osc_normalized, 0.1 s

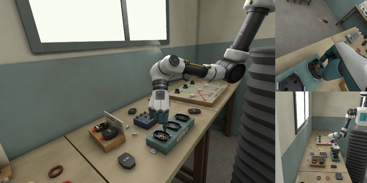R 435 -197 85, 0 0 -100, 50 87 0, 0, tips 15 36 124, 17 57 125, 7 45 63, -10 43 56, -22 42 51. Base. Camera 639 215 375, -25 -92 -30, -95 28 -9

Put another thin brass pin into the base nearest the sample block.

[0.005, -0.002, -0.009, 0.000, 0.000, 0.000, 0.99, 0.000, 0.000, 0.000, 0.000, 0.000, 0.000, 0.000, 0.000, 0.000, 0.000, 0.000, 0.000, 0.000, 0.000, 0.000, 0.000, 0.000, 0.000]
